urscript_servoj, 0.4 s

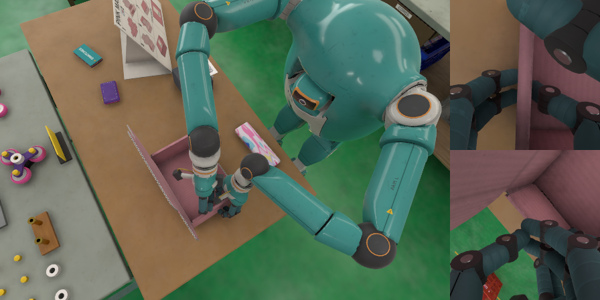R joints 118 28 -94 74 -79 49 21, 576 124 915, 23 38 -90, -60 -67 -43, 0, tips 0 -4 144, 12 4 146, -12 5 146. L joints 87 55 -72 112 -122 80 -9, 523 127 833, 37 0 -93, 2 -100 1, 3, tips 0 8 142, 12 -12 144, -12 -12 144. Torso joints 431. Base. Camera 653 271 1678, -26 -32 -91, -84 54 5
servoj([2.0674, 0.4973, -1.6452, 1.2978, -1.3839, 0.8628, 0.3616]) # right
rq_move(255) # right
set_thumb([0.000, -0.004, 0.144]) # right
set_index([0.012, 0.004, 0.146]) # right
set_middle([-0.012, 0.005, 0.146]) # right
servoj([1.5166, 0.9617, -1.2572, 1.9607, -2.1356, 1.3900, -0.1649]) # left
rq_move(249) # left
set_thumb([0.000, 0.008, 0.142]) # left
set_index([0.012, -0.012, 0.144]) # left
set_middle([-0.012, -0.012, 0.144]) # left
set_torso([0.431])
set_base([0.000, 0.000, 0.0000])

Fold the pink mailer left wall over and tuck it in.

servoj([2.0228, 0.4796, -1.6367, 1.2666, -1.3898, 0.8153, 0.3334]) # right
set_thumb([0.000, -0.003, 0.144]) # right
servoj([1.5079, 0.9607, -1.2610, 1.9494, -2.1338, 1.3775, -0.1743]) # left
rq_move(255) # left
set_thumb([0.000, -0.013, 0.130]) # left
set_index([0.012, 0.007, 0.136]) # left
set_middle([-0.012, 0.007, 0.135]) # left
set_base([0.000, 0.000, 0.0001])
